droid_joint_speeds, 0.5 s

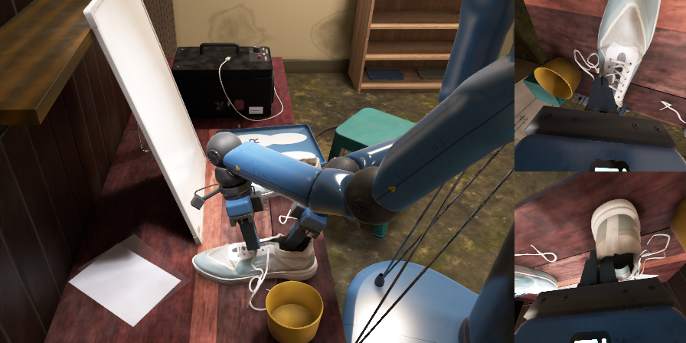R joints -44 -7 97 -15 -70 40, 395 15 57, 42 6 -91, -12 99 1, 8. L joints -20 23 68 -4 -112 -147, 470 88 101, -32 19 -93, 19 -95 -26, 0. Torso joints 497. Base. Camera 293 772 825, 19 -78 -60, -97 -25 1

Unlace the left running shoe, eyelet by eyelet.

[0.00, 0.00, 0.00, 0.00, 0.00, 0.00, 1.00, 0.05, -0.01, 0.03, -0.03, 0.00, -0.04, 0.79, 0.000, 0.000, 0.000, 0.000]
